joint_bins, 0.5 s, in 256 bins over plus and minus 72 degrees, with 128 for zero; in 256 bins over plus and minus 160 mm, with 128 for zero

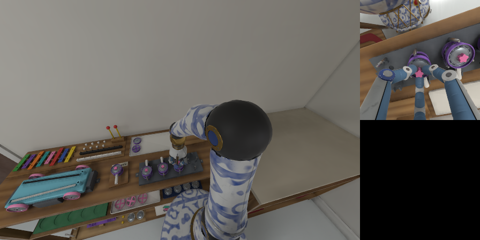R joints -7 7 4 133 0 40 -31, 364 64 868, -1 1 -100, 74 67 0, 13, tips 0 -16 146, 11 7 147, -13 7 146. Torso joints 454. Base. Camera 22 132 1486, 73 -17 -66, -22 -98 0

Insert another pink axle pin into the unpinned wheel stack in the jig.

128 127 128 128 128 130 128 41 128 124 128 133 131 128 125 131 128 128 128 128 128
